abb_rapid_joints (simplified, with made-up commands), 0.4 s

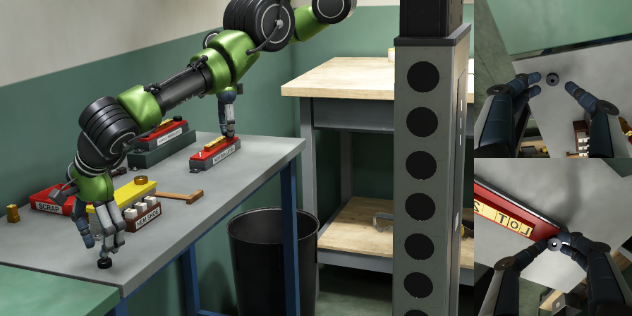R joints -6 7 70 34 -98 59, 450 -124 54, 0 -1 -100, 58 -82 1, 16, tips 0 -17 145, 12 15 146, -12 17 146. L joints 63 14 61 42 -71 89, 351 600 47, 0 0 -100, 97 -26 0, 37, tips 0 27 146, 12 -27 147, -12 -26 146. Torso joints 833. Base. Camera -350 1433 519, 43 -85 -30, -90 -43 -6
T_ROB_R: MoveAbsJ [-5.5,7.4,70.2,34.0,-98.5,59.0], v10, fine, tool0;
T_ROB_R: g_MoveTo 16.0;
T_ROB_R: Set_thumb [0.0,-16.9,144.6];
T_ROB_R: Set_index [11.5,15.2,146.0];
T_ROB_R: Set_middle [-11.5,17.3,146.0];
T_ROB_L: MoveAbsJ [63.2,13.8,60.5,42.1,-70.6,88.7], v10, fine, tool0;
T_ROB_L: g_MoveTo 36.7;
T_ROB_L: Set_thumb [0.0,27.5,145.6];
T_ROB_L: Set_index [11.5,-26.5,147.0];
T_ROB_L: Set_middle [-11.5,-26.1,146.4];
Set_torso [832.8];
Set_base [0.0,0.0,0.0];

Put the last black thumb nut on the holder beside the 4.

T_ROB_R: MoveAbsJ [-5.5,7.5,69.9,34.1,-98.4,58.8], v10, fine, tool0;
T_ROB_R: g_MoveTo 1.5;
T_ROB_R: Set_thumb [0.0,-6.2,140.8];
T_ROB_R: Set_index [11.5,9.0,144.0];
T_ROB_R: Set_middle [-11.5,7.3,143.0];
T_ROB_L: MoveAbsJ [62.7,13.8,58.6,42.3,-68.5,87.5], v20, fine, tool0;
T_ROB_L: g_MoveTo 36.8;
T_ROB_L: Set_thumb [0.0,27.7,145.6];
T_ROB_L: Set_index [11.5,-26.4,147.0];
T_ROB_L: Set_middle [-11.5,-26.3,147.1];
Set_base [-0.1,0.1,0.0];
